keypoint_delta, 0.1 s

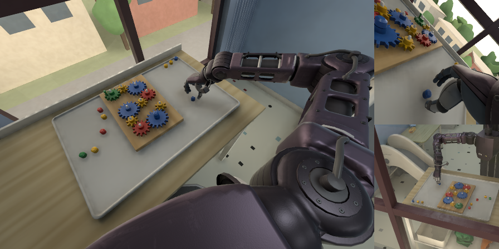R 27 445 423, 0 100 0, -76 -1 65, 42, tips 12 12 104, 20 66 105, 5 66 105, -8 34 55, -18 33 50. Base. Camera 492, 0 86 52, 100 0 0

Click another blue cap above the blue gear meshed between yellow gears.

R500507499492500506506500495t500505500i500495500m500495500l500500500 B500500500
